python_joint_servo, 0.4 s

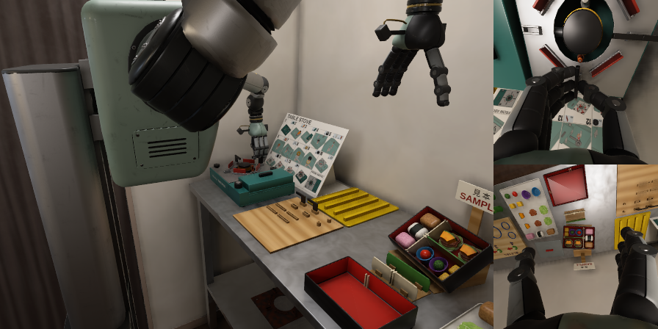R joints 140 13 -126 88 -72 49 67, 550 -102 1334, 0 0 -100, 0 100 0, 126, tips 0 -75 145, 23 74 147, 0 74 147, -23 74 147. L joints 84 56 -117 34 -69 31 -11, 507 654 976, 0 -12 -99, -10 99 -12, 0, tips 0 11 144, 23 -8 146, 0 -7 146, -23 -7 147. Torso joints 889. Base. Camera 8 -621 1432, 31 89 -34, 94 -34 -3
right.servo_j([2.440, 0.234, -2.196, 1.535, -1.251, 0.848, 1.166])
right.gripper.move(0.126)
right.move_thumb(0.000, -0.075, 0.145)
right.move_index(0.023, 0.074, 0.147)
right.move_middle(0.000, 0.074, 0.147)
right.move_ring(-0.023, 0.074, 0.147)
left.servo_j([1.465, 0.978, -2.048, 0.599, -1.209, 0.536, -0.196])
left.gripper.move(0.000)
left.move_thumb(0.000, 0.011, 0.144)
left.move_index(0.023, -0.008, 0.146)
left.move_middle(0.000, -0.007, 0.146)
left.move_ring(-0.023, -0.007, 0.147)
torso.move(0.889)
base.move(0.000, 0.000, 0.000)

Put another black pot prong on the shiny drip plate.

left.servo_j([1.434, 0.961, -2.049, 0.573, -1.186, 0.553, -0.191])
left.move_thumb(0.000, -0.009, 0.134)
left.move_index(0.023, 0.004, 0.141)
left.move_middle(0.000, 0.003, 0.141)
left.move_ring(-0.023, 0.005, 0.142)
